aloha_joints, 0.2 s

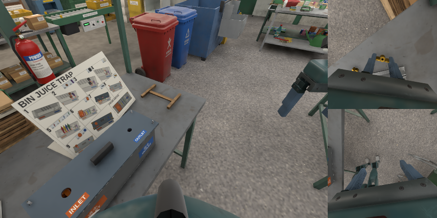R joints 99 72 -79 115 -79 106 46, 379 -328 318, 0 -1 -100, 0 -100 1, 96. L joints 107 135 -117 80 -100 74 -128, 25 696 53, -1 0 -100, 98 22 0, 35. Torso joints 490. Base. Camera 111 3 572, 72 2 -69, 3 -100 0
[1.872, 2.349, -2.038, 1.402, -1.750, 1.296, -2.225, 0.31, 1.735, 1.253, -1.384, 2.012, -1.379, 1.859, 0.795, 0.87, 0.490, 0.000, 0.000, 0.000]

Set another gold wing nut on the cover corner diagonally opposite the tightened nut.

[1.816, 2.367, -1.956, 1.593, -1.754, 1.373, -2.101, 0.22, 1.734, 1.254, -1.385, 2.012, -1.379, 1.857, 0.794, 0.87, 0.490, 0.000, 0.000, 0.000]
